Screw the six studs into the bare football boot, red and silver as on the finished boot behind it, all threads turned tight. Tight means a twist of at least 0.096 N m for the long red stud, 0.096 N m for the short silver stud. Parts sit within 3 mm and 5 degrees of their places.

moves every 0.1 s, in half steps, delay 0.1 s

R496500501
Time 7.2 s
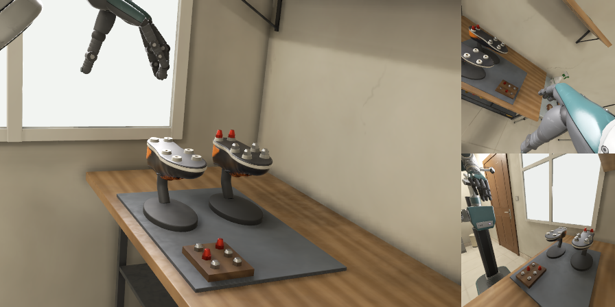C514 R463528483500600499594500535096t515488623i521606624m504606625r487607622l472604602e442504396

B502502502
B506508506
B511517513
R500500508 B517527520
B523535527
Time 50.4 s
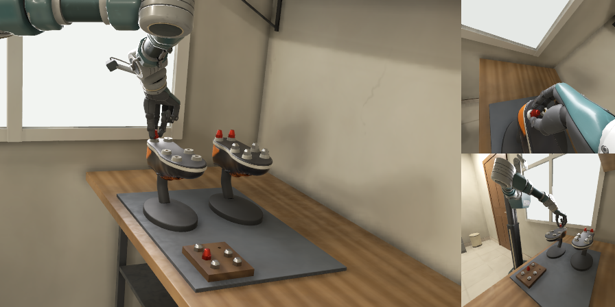C514 R461582607500600500527500596014t515532625i524561626m506562626r490540566l479539560e474501510

R496500499500514500500m500496499
R496500499500526500500t501508499i499495499m500498499r500500499l500500499
R496500499500542500500t501512497i499492498m500496498r500500497l500500498
R496500499500562500500t502516496i498491498m500494497l501500497e505510536
R496500501498580500500t503514496m500493497r500500497l501501497
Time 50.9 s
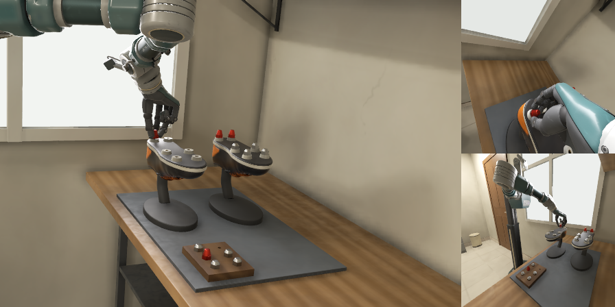C514 R461582607499600500550500587012t514534624i525560626m506560626r490540564l479539558e475504512

R496500503498596498500i498491497r500500497
R498500502498606498500r500500497l501501498
R498500500500608500500r500500497l500500498e493514603
R498500500500608500500
R498500500498608498500r500500497l500500498
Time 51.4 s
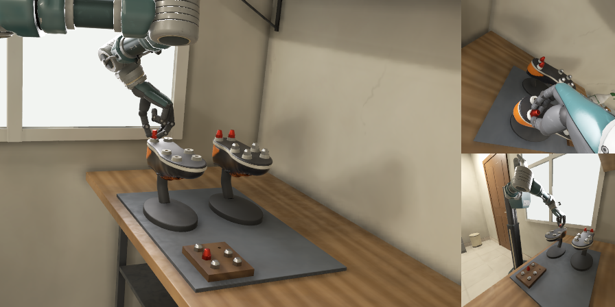C514 R461582607499600501599501516011t514534624i524560626m506560625r490540560l479540554e475507533

R498500500498608500500
R498500498498608500500
R500500498498608500500r499501498l500501498
R500500498498608500500
R500500498500608500500
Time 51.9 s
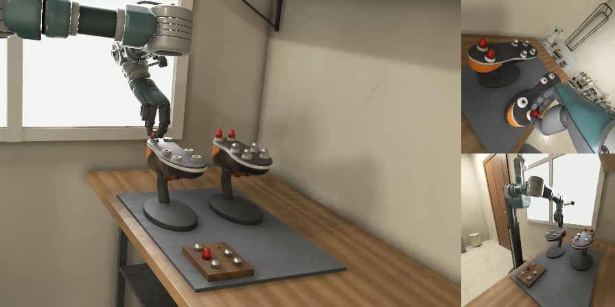C514 R461582608499600500569500427011t514533625i524559625m506559625r490541557l479540552e471515551

R500500498500608498500t503514496m500496498r500502499l500501499
R500500498500608500500
R498500498500608500500
R499500496500608500500e505434503
R499500496500608500500
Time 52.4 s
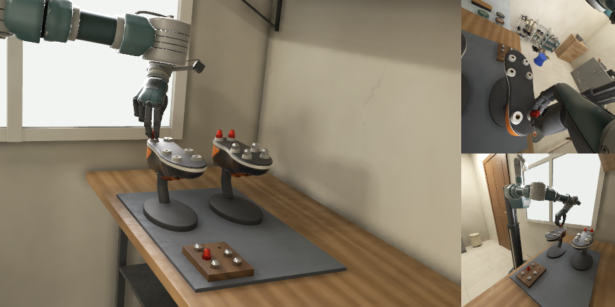C514 R460582608500600500479500402011t514532625i524559625m506558625r490543556l478542551e469521555

R500498498502610498500
R499500496502610502500
R499500496502608502500t505515496
R497500496502608500500
R498500498502608500500
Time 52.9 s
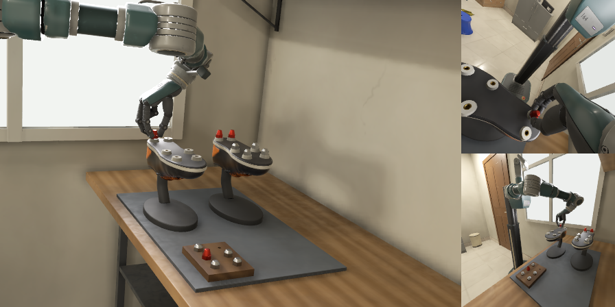C514 R461582608500600500408500462011t513533625i524559625m506559625r490543556l478542551e473514546

R498500498502608500500
R497500496502608500500
R499500496502610500500
R498500498502602502500
R498498498502586502500
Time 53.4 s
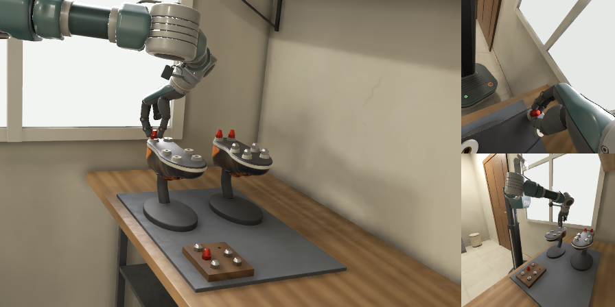C514 R461582607500600499416501555011t514534625i524559625m506560625r490543556l478542551e476514522

R498498498502566500500t506514495i498491497
R496498499502546498500
R496498499502526500500
hold
R496498499502502498500
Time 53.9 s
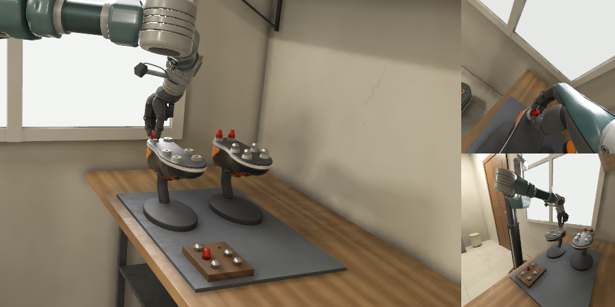C514 R461582607499600499448500586011t514534624i524560626m506560625r490543556l478542551e475511511

R496498499502500498500
hold
hold
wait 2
R496498499502496498500t503507498i499495498m500498499
R496500499502492498500t500501500i500499500m500499500
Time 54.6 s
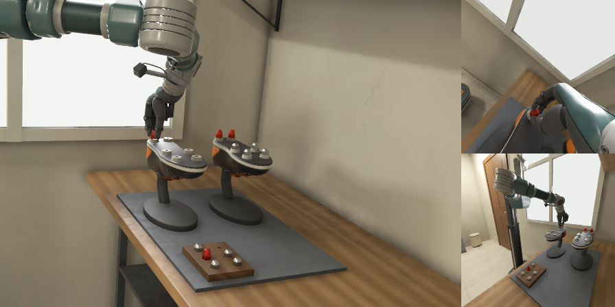C514 R461582607500600499449500586011t515534624i524560626m506560625r490543556l478542551e475510511

R496500499502480498500t500499500i500501500m500501500
R496500499500464500500t500498500i500501500m500502500
R496500499500440500500t500498500i500502500m500503500
R496500501500418498500t500497500i500502500m500503500
R496500501502400498500t501495500i499506500m500506500r500500503l500499503
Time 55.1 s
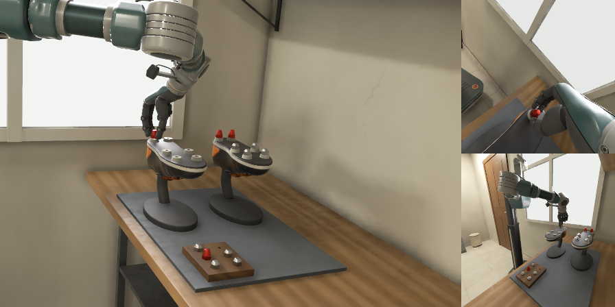C514 R461582607500600500423500564017t514531624i525563626m506563625r490543556l478542551e475513515

R496500501500390500500i499504500m500506500r500499504
R498500500500386500500m500503500r500498507l501498506
R498500500500384498500l501499503
R498500498500384498500m500499500r500500504e482490597
R498498498500384498500r500500502l500500502
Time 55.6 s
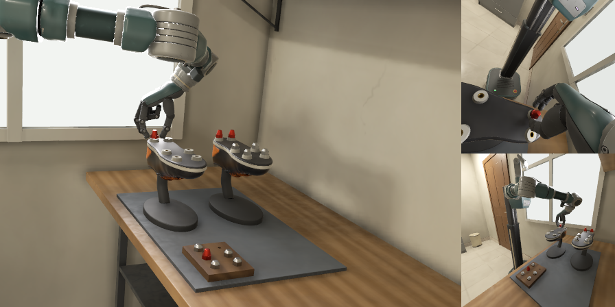C514 R461582607500600501405500470026t515527624i524567626m506568625r490541563l479540556e475516538

R498498500499386496500r500500502
R498498500499386496500e478466567
R500500500499384496500r500500502l500500502e476440557
R500498500500384498500
R500500498498384498500
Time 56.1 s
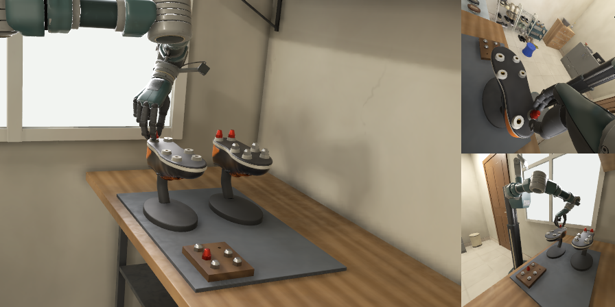C514 R461583608499600501488501401026t515527624i524567626m506568625r490541566l478539559e469506559

R498498498500384498500e493466507
R498498498500386498500
R496498501500386500500
R496500501500386500500
R498500500500386500500e517482450
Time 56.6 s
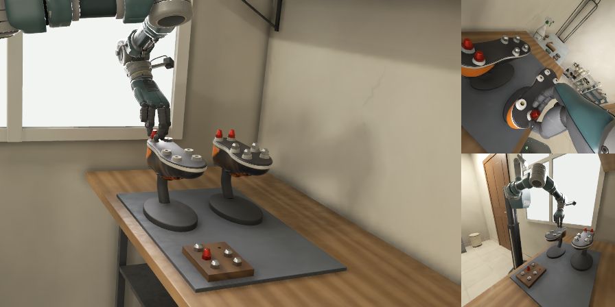C514 R461583607499600500573501432026t515527624i524567626m506568625r490541566l478539559e468499558

R498500500500386498500
R498498498500386498500
R496498499500386500500
R496498501500384500500e521508388
R496500501500384500500e521538368
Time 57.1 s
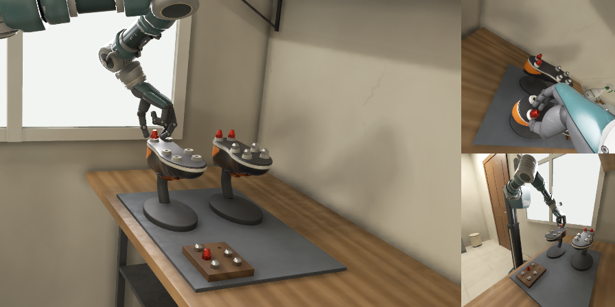C514 R461583607499600499596501528026t515527624i524567626m506568625r490541566l478539559e473494541

R498500498502388500500e512544369
R500500498502400500500e502536392
R500498502502414500500e497524421
R501498504502438502500e496516450
R500498502502458502500
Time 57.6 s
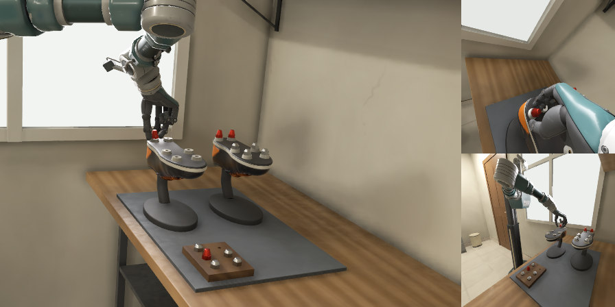C514 R461583607501600499537501593026t515527624i524567626m506568625r490541566l478539559e475502513

R498500500
R498498500500494500500
R498498500
hold
R498500498500500500500t500503500i500495500m500497500
R498500500500492500500t500505500i500493500m500495500
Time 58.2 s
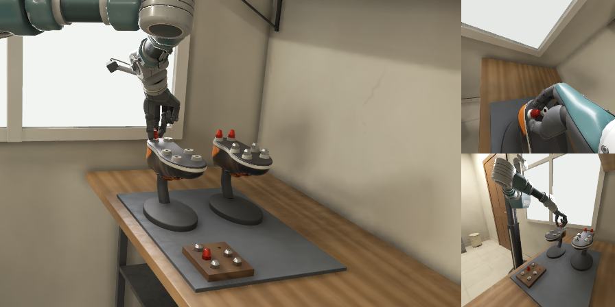C514 R461583607500600499524501597026t515527624i524567626m506567625r490541566l478539559e474502510

R498500500500486500500t500505500i500493499m500495500
Rt500505500i500493499m500494500
Rt500504500i500498499m500494500
Rt500499500m500494500
R498500498500502500500t500503499i499496499m500499499
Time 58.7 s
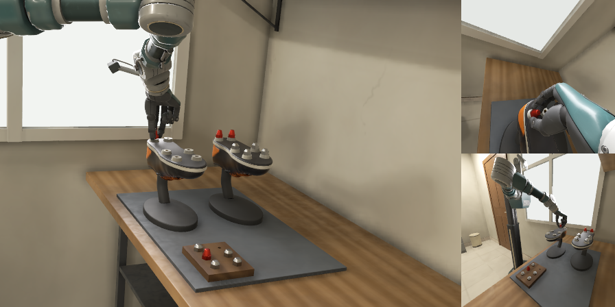C514 R461583607500600499518501598014t515532625i524561626m506560626r490541566l478539559e474501510

R498500498500508500500t500508498i499494499m500497498r500500498l501500499
R496500499500514500500t501512496i499492498m500496497r500500497l501500497
R496500499500528500500t501510497i499493498
R496498501500542500500r500500497l501500497
R496500501500564500500r500500497
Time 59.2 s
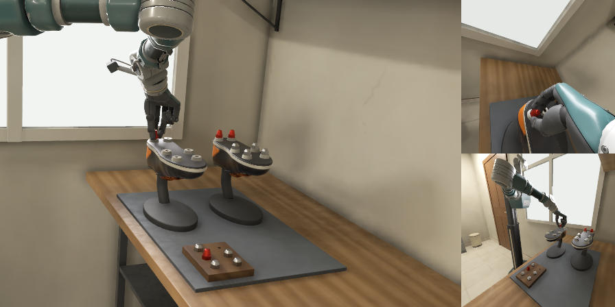C514 R461583607500600500529501596012t514533624i524560626m507560625r490541564l479540557e474503510

R496500501500582498500t503509498r500500497l500500498e507516549
R496500501500598498500
R496500503498608500500t504511497m499493497r500500497l500500498
R496500501498614500500t504513497i498493498l500501498e496516609
R496500501498616500500t504514496r500501497l500501498
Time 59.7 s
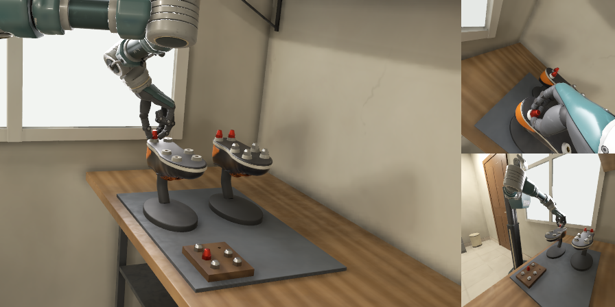C514 R461583607500600500587500549012t514533624i524559626m506559625r490540560l479540554e476508525

R496500501500616500500l500501498
R496500501498614500500
R496502499498614500500i499492497r499501499l500501499
R496502499498614500500
R498500498498614500500
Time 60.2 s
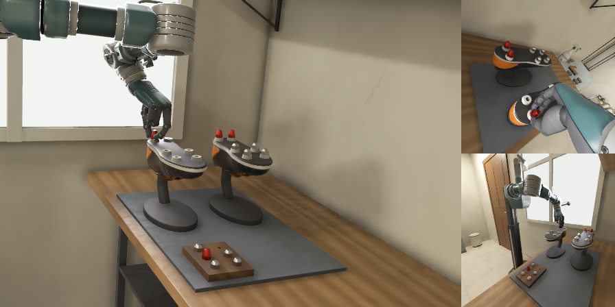C514 R461583607500600500587500451011t514533624i524560626m506558624r490542557l478541551e472515548

R498500500500616500500t504513496m500496499r500501499
R498500500500616500500
R498500500500612500500
R498500500500598502500e498428519
R498500500502582500500
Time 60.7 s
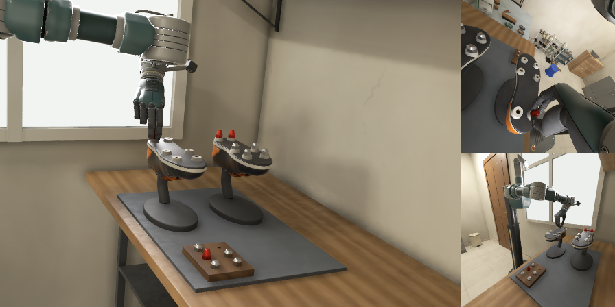C514 R461583607500600500503500400011t514533624i525560626m506558625r490543556l478542551e469521556

R498498500502562498500
R498500498502538500500
R500500500500518500500t504511497m500498499
R498500500500506500500t504509498i498493498
Rt504510497
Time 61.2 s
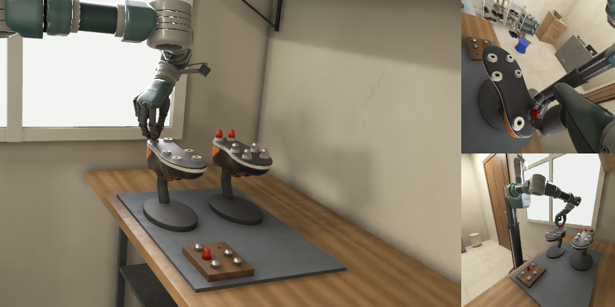C514 R461583607500600500456500410011t515533624i525560626m506558625r490543556l478542551e470512556

Rt504509497m500498499e497468507
Re498468509
hold
Rm500499500
Rt503512497i498491497m500498500
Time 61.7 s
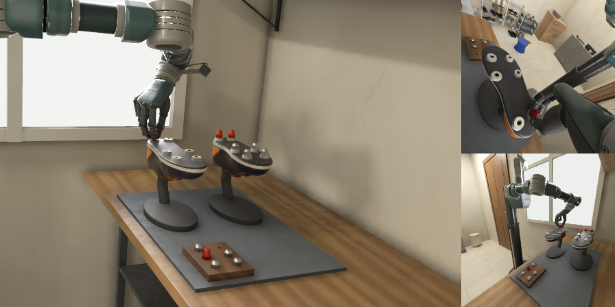C514 R461583608500600500456500410011t516533624i524560626m506558625r490543556l478542551e470512556

R498500498500506500500t503518494i497488496m500495498
R498500498500514500500t503520493i497487495m500494497
R498500498500530500500t504521492i497486495m500493497
R496498501502546500500t504521493m499494498
R498498500502560500500
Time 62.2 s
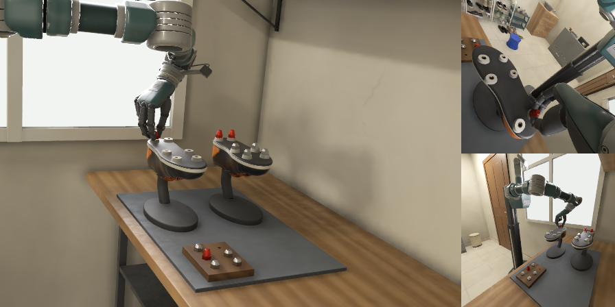C514 R461583608500600500443500418010t515534624i524560626m507557624r490543556l478542551e470513555

R498500500500570500500
R496500501500574500500e512476467
R496500501500574500500t506522492m500493497
R496498501502570500500t508525490i497486494m500492496
R498498500502566500500t509527488i497485494m500490495
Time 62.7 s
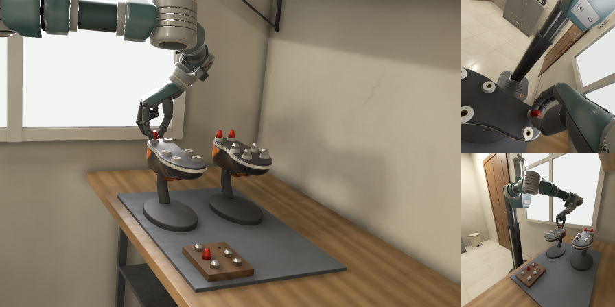C514 R461583608500600500405500468009t511534624i524558626m506558625r490543556l478542551e473510545

R498498500502558500500t511529488i497485494m500489495
R496498501500552500500m499488494
R496498501500544500500t514528488m499487494
R498498500500538500500
R498498500502532500500
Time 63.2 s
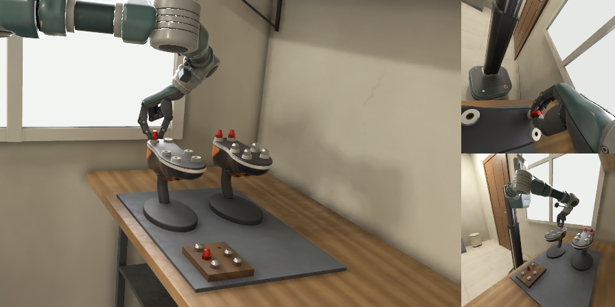C514 R461583607500600500401500514008t508535624i524557625m506559625r490543556l478542551e476511533

R498498500502530500500t517528488
R498498500500526500500t519529488m499486494
R498498500500520500500
Rt521529487m499485493
hold
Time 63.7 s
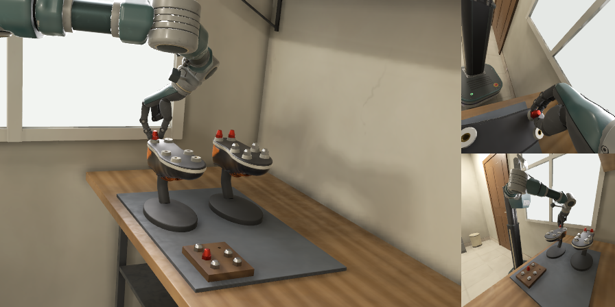C514 R461583608500600500406500535008t507535623i525556625m507560625r490543556l478542551e476510527

hold
Rt512515496i497493497m499492497
Rt500499500i499500500m499500500
Ri500501500m500501500
R496498501t501499500i500502500m500501500
Rt502499500i500502500m500502500
R498500500500502500500t502498500i500503500m500503500
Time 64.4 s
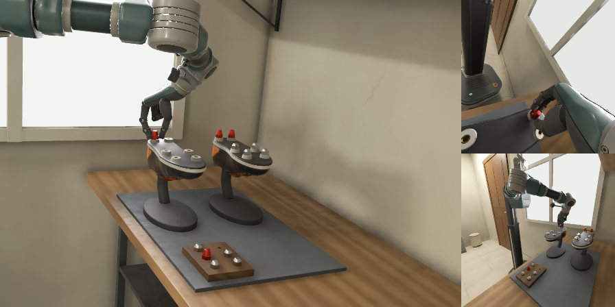C514 R461583608500600500406500535012t505533623i525558625m506561626r490543556l478542551e476510526

Rt505492501i500509500m500507500r500500503l500499503
Rt508492501i500510500m500505500r500499504
Rt507495501i499507500r500498507l501498506
Rt504499500i499501500
Rt502501500r500501503l500500503
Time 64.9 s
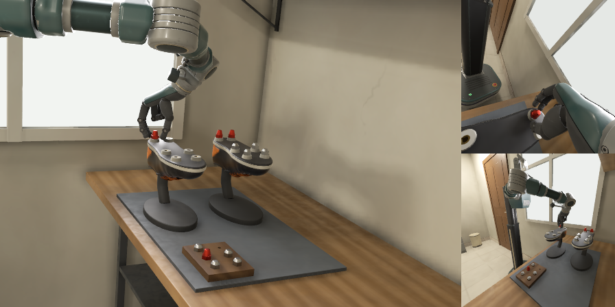C514 R461583608500600500407500536028t513525624i525569625m506568626r490541560l478540555e476510526

Rr500500502l500500502
Rr500500502l500500502
hold
Rr500499501
R496492501t500498500i500502500m500502499r500499501
R496478501500500498500
R501458494500498498500e499474494
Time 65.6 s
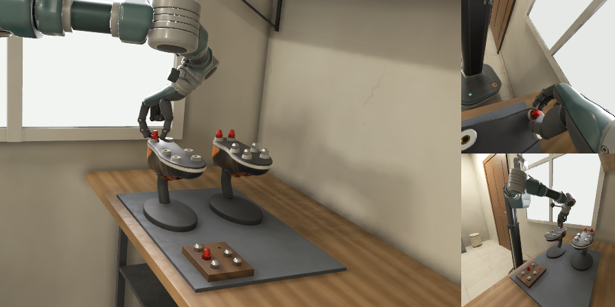C514 R461583608500600500407500536027t515526624i524568625m506568626r490540566l478539559e476510526

R506440480500494500500
R522442453500488500500
R539468419500478500500
R551494394500470500500
R556502387498468500500
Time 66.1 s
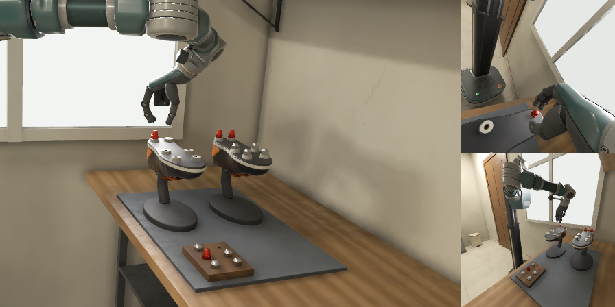C514 R466571598501600501404500527031t514524624i524569625m506570625r490540566l478539559e475505518

R556502389498466500500
R556502389498466500500e490500447
R554504390498466498500e488498449
R556504387498468498500e489502455
R556512389498466498500e488508460
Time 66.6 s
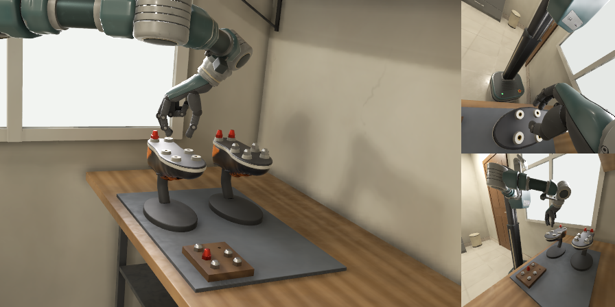C514 R481572569500600501400500498031t514524624i524569625m506570625r490540566l478539559e473506502

R555526392498464498500e490508467
R550548401498464498500
R544570412498464498500
R536590424498464498500
R534598432498466498500
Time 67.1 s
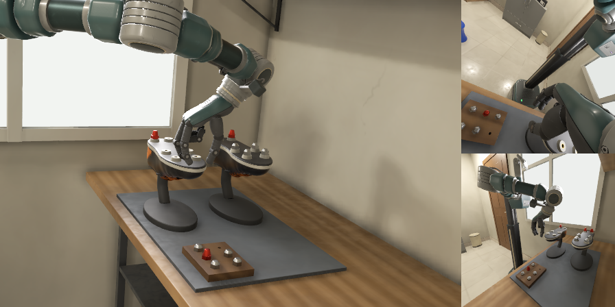C514 R494581542500600501405500468031t514524624i524569625m506570625r490540566l478539559e470509494

R531602437500468500500
R529600439500468498500
R522588447500472498500
R514570459500478498500
R505550475500486498500
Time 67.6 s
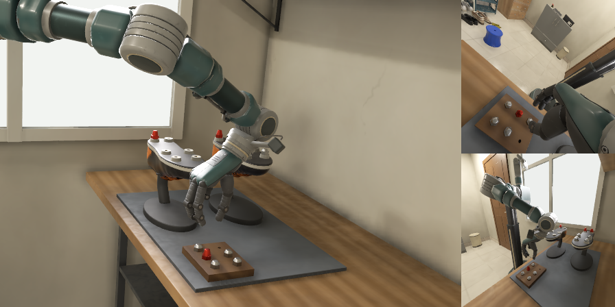C514 R503607526499600501418500442031t514524624i524569625m506570625r490540566l478539559e471517497

R494532491
R491516498
hold
R496498501500500500500
hold
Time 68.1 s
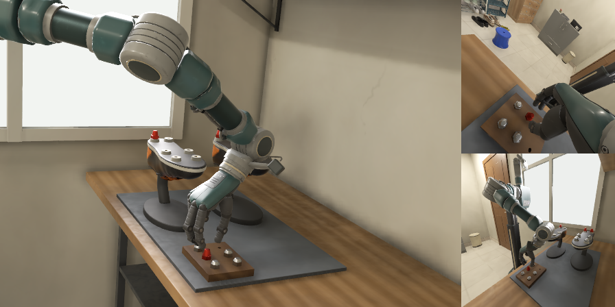C514 R503615523500600500422500437031t514524624i524569625m506570625r490540566l478539559e471520498

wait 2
R496510501
R494520503
R494530503e504512522
R496532501
R498524498
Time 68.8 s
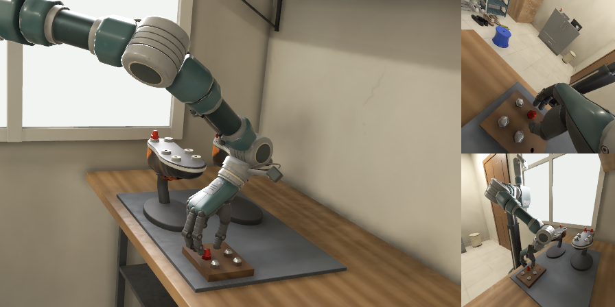C514 R502620523500600500422500437031t514524624i524569625m506570625r490540566l478539559e472521501

R496514499
R498506500
hold
hold
Rt501503500i500498500m500498500
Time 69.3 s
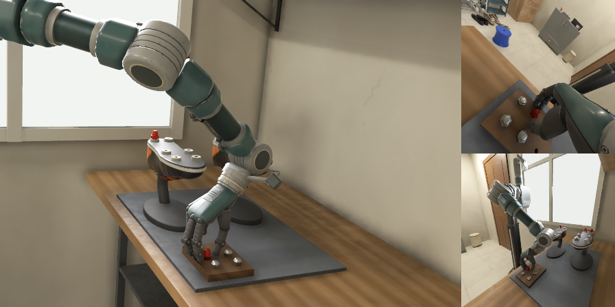C514 R503623523500600500422500437031t514524624i524570625m506570625r490540566l478539559e472523503

Rt501505500i500496500m500496500
hold
R496502499t500505500i500495500m500496500
Rt500504500i499495500m500496500
Rt500505500i499495500m500496500
Rt500504500i499494500m500496501
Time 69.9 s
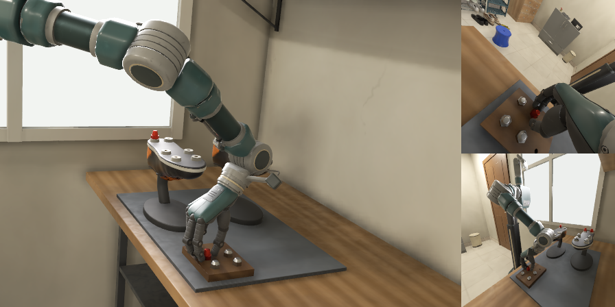C514 R502623523500600500422500437021t515529624i524566626m506564625r490540566l478539559e472523503

Rt500504500i500493500m500496501
Rt500499500i500493499m500495500
Ri500492499m500494499
Rt500503499i500497499m500498499
Rt501509498i499497499m500498499r500500499l501500499
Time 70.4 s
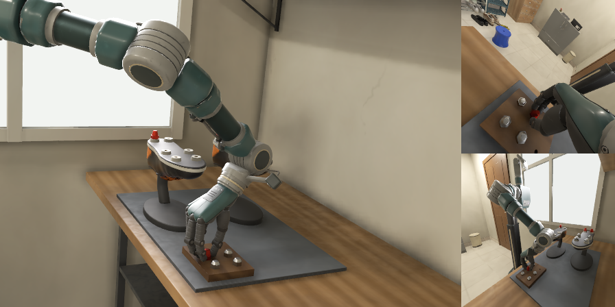C514 R502623523500600500422500437014t515531625i524560626m506559626r490540566l478539559e472523503

R498500502t501513496i499496498m500498498r500500497l501500497
R498492500500498500500t501512497m500497498
R496478501500496500500t500510497i499494498m500496498r500500497
R494448503500484498500r500500497l500500498
R494424509500470498500t501508499i499495499l500500498
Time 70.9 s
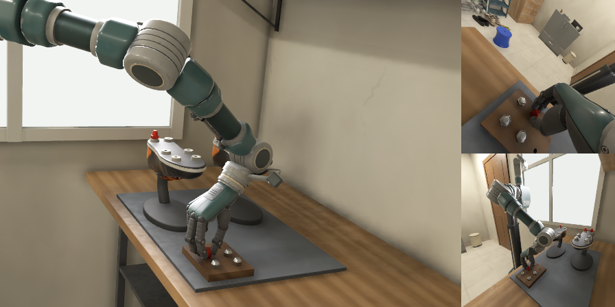C514 R502621523499600500423500436012t515533624i524560626m507559625r490540563l479540557e472522502

R485406529500450500500t501507499r500500497l500501498
R477396551500434500500t501508498l500501498
R472392565500426500500t501509497i499495498r500501498l500501498
R470392565498424500500t501510497r500501498l500501498
R470396567498422500500r500501498l500501498e502460508
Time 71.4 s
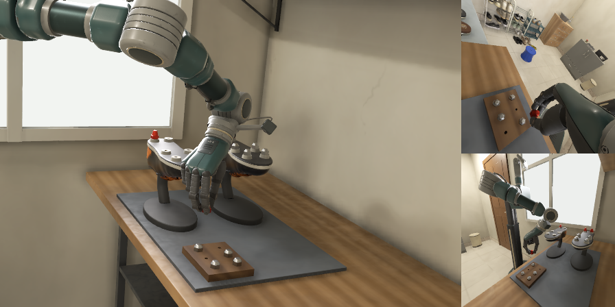C514 R499597532500600501461501408012t515533625i524560626m507559625r490540559l478541553e471512495

R469400573500422500500e503458514
R464416586500420500500r499501499
R458436598498418500500
R452462611498418500500
R451482617500420500500t501508498r500501499
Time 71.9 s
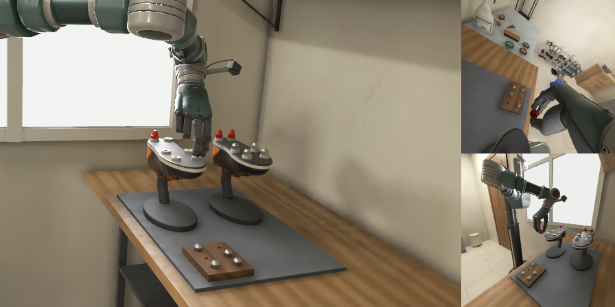C514 R491574553500600500531500405012t515533625i524560625m507559625r490541557l478542551e472502501

R449494618500422500500t501507498i499496499m499497499r500501500e511480579
R449496616500424500500t501508498l501500501e507480578
R449496616500424502500t502509498e502480575
R449496618502424502500i499495499m500496499
R449496616502426500500t501510497i499494498l500500499
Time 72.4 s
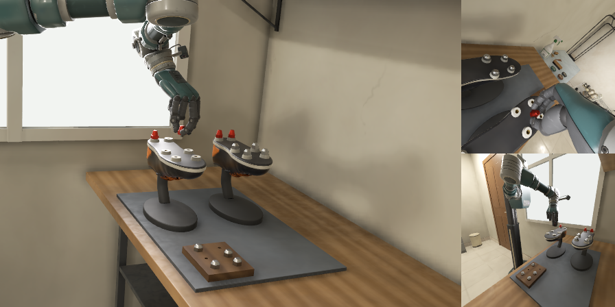C514 R479572584500600499586500449012t515533625i524561626m506559625r490542557l479542552e475497522

R452498609502430500500r500501499
R462502589502440500500
R474504564502456500500
R488510533502476500500
R500514508
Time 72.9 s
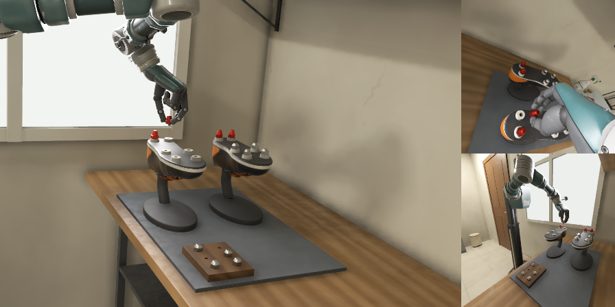C514 R469572609500600499600500504011t515533624i524560626m506559626r490543556l478542551e474495537

R501512496
R499504496
hold
R498498500500500500500
hold
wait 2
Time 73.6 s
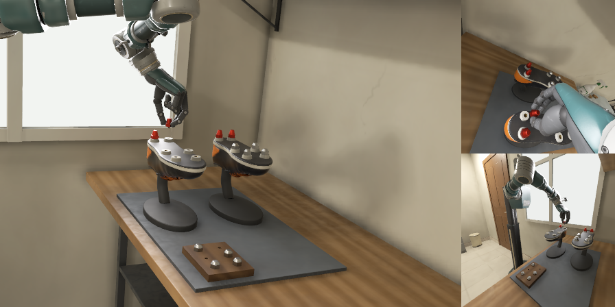C514 R469574610500600500600500508011t515533624i524560626m506559626r490543556l478542551e474497537

R496510503
R497522507
R498532509
R497534507
R497526505
R496514503
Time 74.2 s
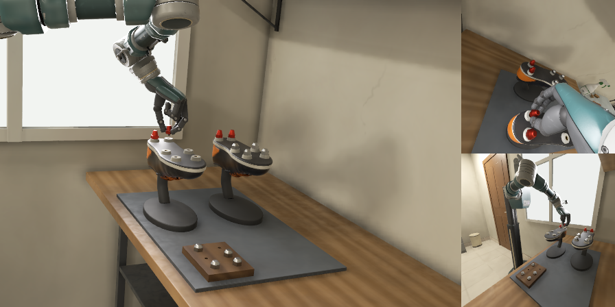C514 R469580611500600500600500507011t515533624i524560626m506559626r490543556l478542551e474500540

hold
hold
hold
R496502501500512500500
R496500501500528500500
